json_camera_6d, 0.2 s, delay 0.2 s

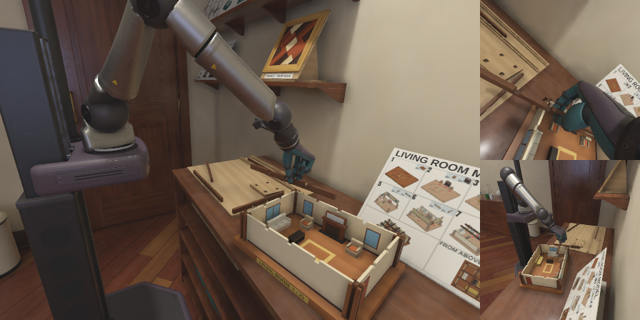R 168 59 742, -3 94 34, 79 -18 58, 5, tips 14 36 124, 23 56 126, 7 57 125, -10 42 56, -22 42 51. Base. Camera 460, 2 -95 -32
{"arm": {"position": [0.168, 0.059, 0.742], "rotation": [-0.607, -0.288, 0.741, 0.794, -0.179, 0.581], "gripper": 0.005, "thumb": [0.014, 0.036, 0.124], "index": [0.023, 0.056, 0.126], "middle": [0.007, 0.057, 0.125], "ring": [-0.010, 0.042, 0.056], "little": [-0.022, 0.042, 0.051]}, "base": [0.000, 0.000, 0.000]}

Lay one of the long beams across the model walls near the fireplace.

{"arm": {"position": [0.224, 0.094, 0.643], "rotation": [-0.632, -0.277, 0.724, 0.774, -0.189, 0.604], "gripper": 0.000, "thumb": [0.017, 0.050, 0.120], "index": [0.022, 0.048, 0.123], "middle": [0.006, 0.052, 0.123], "ring": [-0.011, 0.042, 0.056], "little": [-0.021, 0.041, 0.051]}, "base": [0.000, 0.000, 0.000]}
